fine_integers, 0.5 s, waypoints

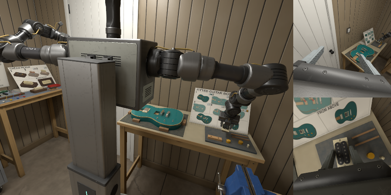R 501 -591 950, 51 -7 -86, -15 -99 0, 45. L 346 529 1435, 75 -59 -29, -66 -71 -25, 110. Base. Camera -499 -392 1422, 88 35 -33, 39 -92 6
50137,-59109,95039,29834,-2197,8302,4516,34600,52866,143513,20998,-10513,17044,11000,0,0,0

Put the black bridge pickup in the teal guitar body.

51716,-43217,97669,30049,-1394,8312,3424,34569,52959,143484,20996,-10506,17049,11000,-3,-1,0
